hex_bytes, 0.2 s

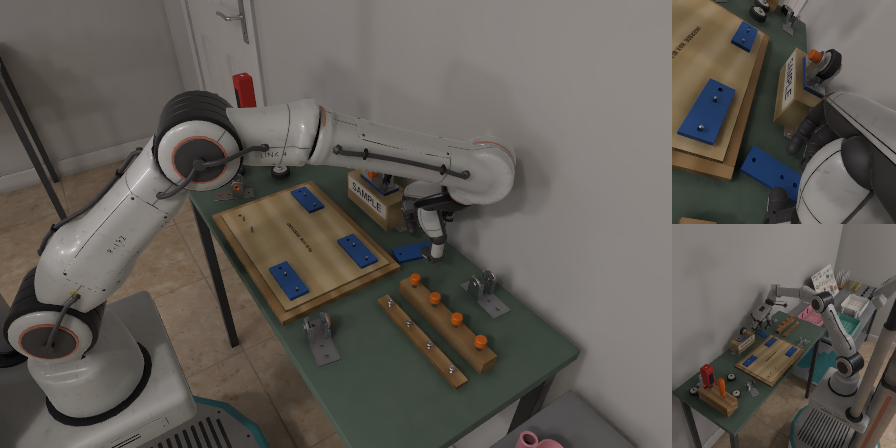R 151 641 725, -1 100 0, -27 0 96, 29, tips 23 32 155, 23 101 156, 9 62 105, -14 57 94, -30 56 84. Base. Camera 665, -2 62 78, 100 3 0

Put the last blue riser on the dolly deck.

7FF8148F0800800800CAF800800800800800800800800800800800800800800800800800800
